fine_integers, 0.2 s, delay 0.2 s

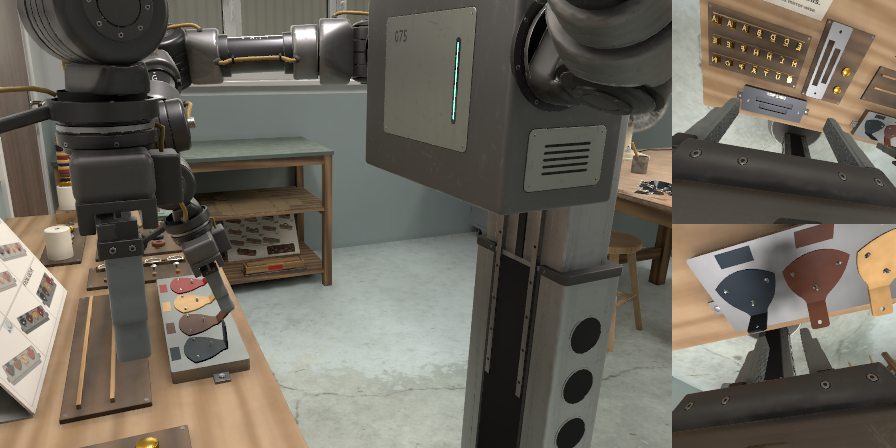R 389 -160 79, -33 1 -95, -4 -100 0, 42. L 536 249 272, 0 0 -100, 0 -100 0, 110. Base. Camera 539 655 450, -38 -88 -29, -92 39 1
38897,-15978,7875,-30919,582,5175,4201,53566,24920,27219,31407,7,-24,11000,0,0,0

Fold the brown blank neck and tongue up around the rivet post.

38251,-20292,6215,-31364,610,1210,4201,53528,24907,27249,31414,6,-7,11000,-3,0,-1
